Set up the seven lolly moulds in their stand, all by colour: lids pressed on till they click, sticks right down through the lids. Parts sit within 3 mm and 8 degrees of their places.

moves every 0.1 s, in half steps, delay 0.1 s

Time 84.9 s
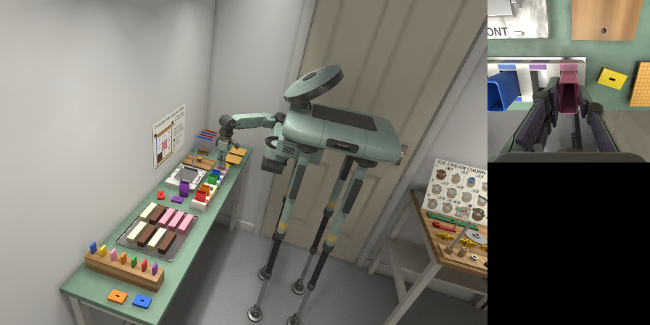C532 R496715587499600500527500596025e572664635

hold
hold
R500500500500500500513
hold
hold
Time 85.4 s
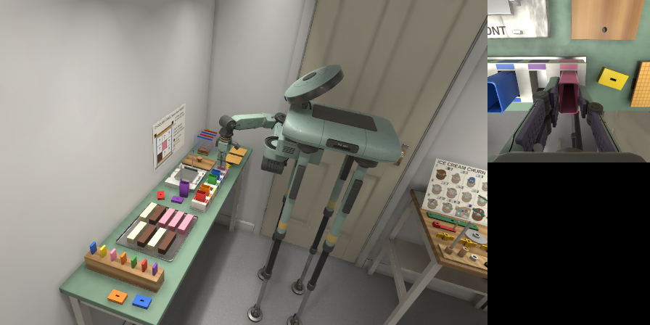C532 R496716587499600500527500596025e572665635

hold
hold
hold
R498492500
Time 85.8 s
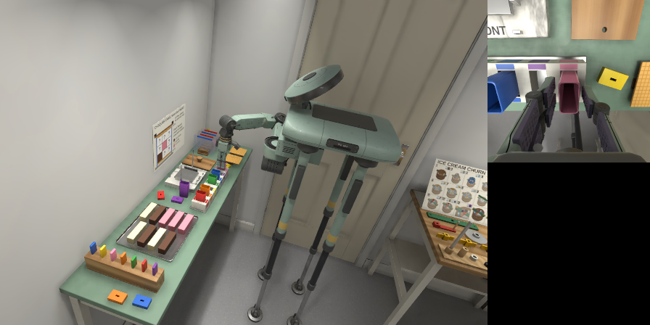C532 R496716587499600500527500596038e572665635

R498476500
R500458500
R500446500
R490448485
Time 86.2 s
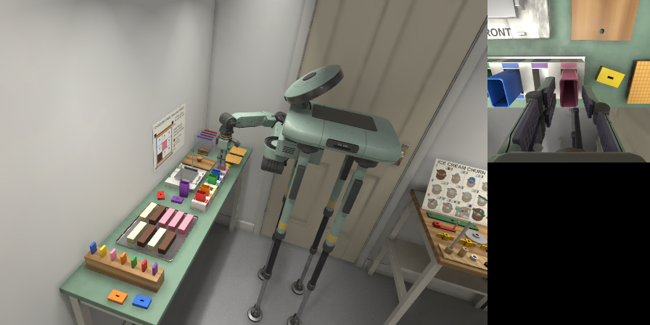C532 R496711587499600501527500596038e572662634

R472464464500498498500e451460497
R454482440500496498500e420458496
R442494426500496500500e398464491
R435502417500496500500e384466485
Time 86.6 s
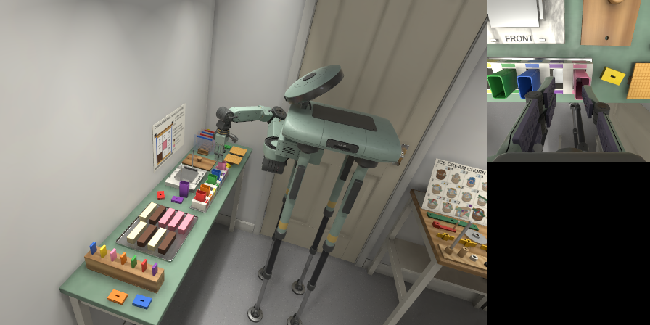C532 R490702580500600500525500597038e562654634

R433506417500496500500e385470477
R432508413498496500500e386476469
R432508413498496502500
R432508415500496502500
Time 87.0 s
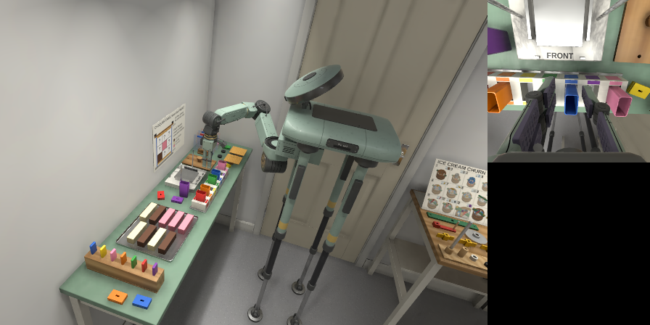C532 R476703562501600500522499597038e536648628

R432510415500496502500e384520455
R432510415498496500500e389532452
R437512421498496500500
R447510431500496502500
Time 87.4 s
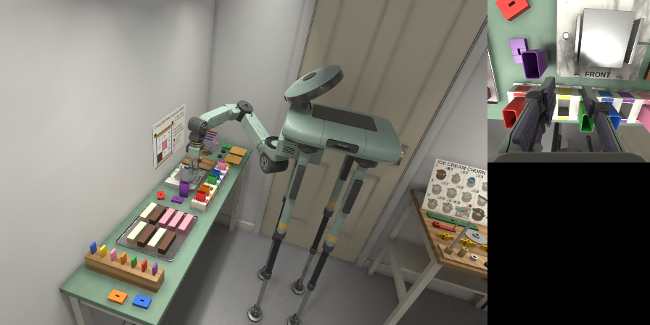C532 R461705544501600501520499598038e512649618

R462510451
R478508475498498502500
hold
hold
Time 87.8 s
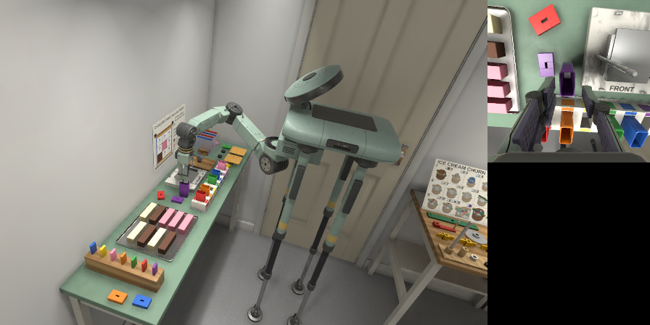C532 R453707533500600501517499598038e500650609

R500500500
hold
R500506500
R500516500
